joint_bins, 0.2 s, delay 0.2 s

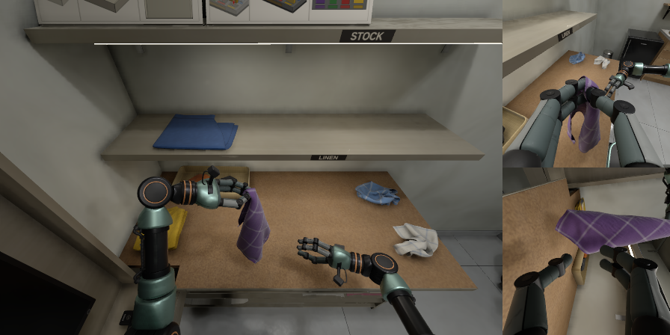R joints -9 25 86 109 -70 -101, 433 -177 966, 34 93 -18, 6 17 98, 40, tips 0 -29 145, 12 28 146, -12 28 146. L joints 12 -6 122 56 -96 45, 484 11 1201, 29 -88 -38, -95 -31 0, 0, tips 0 4 146, 12 -3 147, -12 -2 146. Torso joints 850. Base. Head 0 42. Camera 136 -1 1619, 74 0 -67, 0 -100 0

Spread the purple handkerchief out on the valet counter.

128 128 128 128 128 128 82 128 128 128 128 128 128 128 128 128 128 128 128 128 128 128 0 128 128 128 128 128 128 128 128 128 128 128 128 128 128 128
